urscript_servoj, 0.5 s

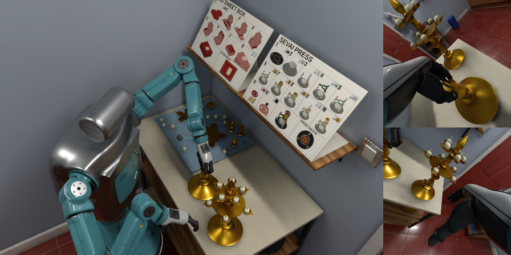R joints 67 45 -30 129 66 -103 34, 461 -194 248, 0 0 -100, 90 43 0, 96, tips 15 -12 123, 21 106 124, 4 106 125. L joints 139 52 -139 130 71 -32 43, 449 171 155, 0 0 -100, -74 67 0, 31, tips 16 -23 125, 24 -70 125, 6 -69 126. Torso joints 245. Base. Camera 697 -719 1347, -23 67 -71, 95 32 -1
servoj([1.1641, 0.7857, -0.5215, 2.2576, 1.1436, -1.7900, 0.6012]) # right
rq_move(0) # right
set_thumb([0.015, -0.012, 0.123]) # right
set_index([0.021, 0.106, 0.124]) # right
set_middle([0.004, 0.106, 0.125]) # right
servoj([2.4316, 0.9140, -2.4285, 2.2693, 1.2339, -0.5568, 0.7466]) # left
rq_move(172) # left
set_thumb([0.016, -0.023, 0.125]) # left
set_index([0.024, -0.070, 0.125]) # left
set_middle([0.006, -0.069, 0.126]) # left
set_torso([0.245])
set_base([0.000, 0.000, 0.0000])

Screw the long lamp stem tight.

servoj([1.1652, 0.7861, -0.5211, 2.2574, 1.1448, -1.7899, 0.6011]) # right
servoj([2.2018, 0.9999, -2.1644, 2.0889, 1.8666, -0.6532, -0.3095]) # left
rq_move(216) # left
set_thumb([0.016, -0.034, 0.123]) # left
set_index([0.023, -0.065, 0.124]) # left
set_middle([0.006, -0.064, 0.123]) # left
set_base([0.000, 0.000, 0.0002])
